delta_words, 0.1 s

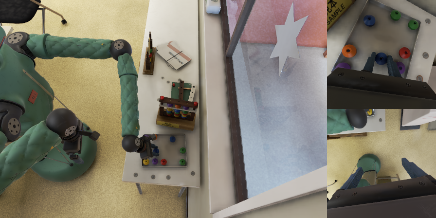R -292 837 306, 0 100 0, 10 0 -100, 110. L -10 1200 416, 57 82 10, 18 0 -98, 33. Base. Camera 1221, 2 87 49, 100 -3 0

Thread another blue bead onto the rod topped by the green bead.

R right 0 tipaway 0 L right 1 up 1 tipaway 0 close 10 B500500500
